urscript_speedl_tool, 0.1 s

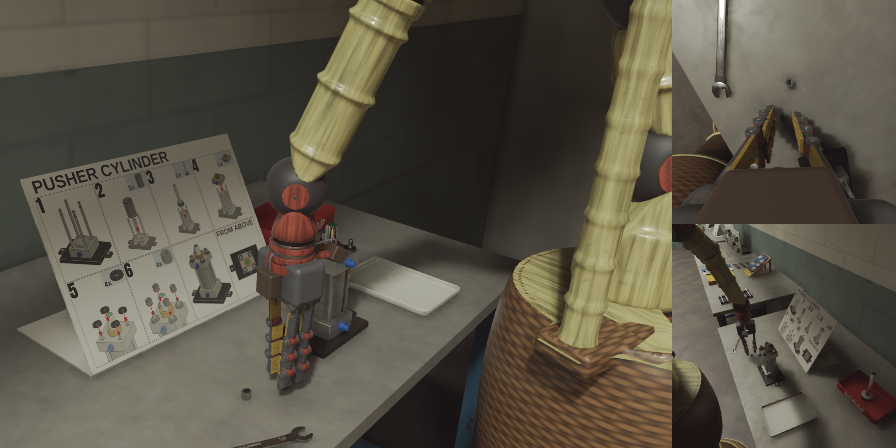R -24 601 933, 0 100 0, -67 -1 74, 28. Base. Camera 641, 3 37 93, 100 -9 0

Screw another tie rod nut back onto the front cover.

speedl(in_tool([-0.002, 0.007, 0.046, 0.00, 0.00, 0.00]), a=5)
rq_move(212)
set_base([0.000, 0.000, 0.00])
